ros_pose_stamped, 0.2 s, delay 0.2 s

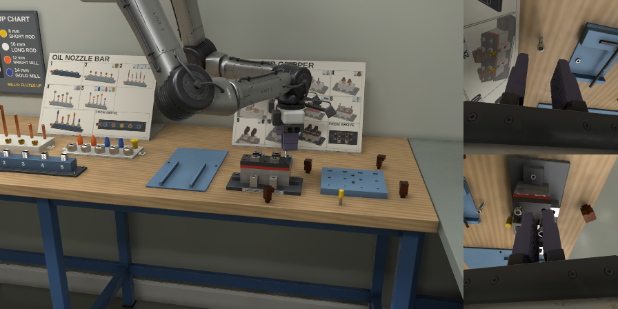R 421 -58 125, 0 0 -100, 26 -97 0, 9. L 383 212 79, 0 0 -100, -1 -100 0, 30. Base. Camera 500 -1311 573, -17 92 -36, 98 18 0
right_pose: {position: {x: 0.4208, y: -0.0577, z: 0.1255}, orientation: {x: -0.992, y: -0.129, z: 0.002, w: 0.001}}
right_gripper: {position: 0.0089}
left_pose: {position: {x: 0.3834, y: 0.2121, z: 0.0787}, orientation: {x: -1.000, y: 0.006, z: 0.001, w: 0.001}}
left_gripper: {position: 0.0298}
base: {forward: 0.0000, left: 0.0000, turn_left: 0.000}

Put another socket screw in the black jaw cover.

right_pose: {position: {x: 0.4206, y: -0.0589, z: 0.1177}, orientation: {x: -0.992, y: -0.124, z: 0.001, w: 0.001}}
right_gripper: {position: 0.0000}
left_pose: {position: {x: 0.3838, y: 0.2127, z: 0.0785}, orientation: {x: -1.000, y: 0.006, z: 0.000, w: 0.001}}
base: {forward: 0.0001, left: 0.0000, turn_left: 0.000}
